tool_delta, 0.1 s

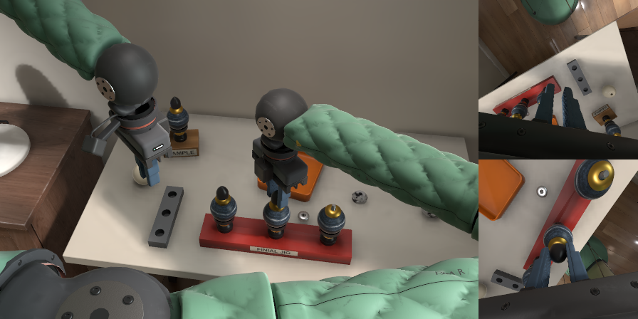R 57 758 641, 0 100 0, 53 0 -85, 24. L -168 632 587, 0 100 0, -62 0 79, 14. Base. Camera 913, -2 71 70, 100 2 0

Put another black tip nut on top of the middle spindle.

R500500501500500556490 L500500500
